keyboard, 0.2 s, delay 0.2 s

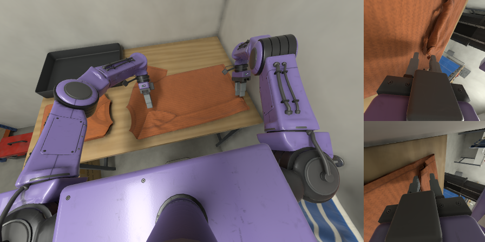R 335 576 429, 15 73 -67, 21 -68 -70, 28. L -177 574 352, 15 73 -67, 21 -69 -70, 30. Base. Head -12 66. Camera 1425, 0 91 41, 100 0 0

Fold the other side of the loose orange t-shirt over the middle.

R> a4 r8 w13 i4 j1 z3 L> a3 r8 w13 i3 j1 z4
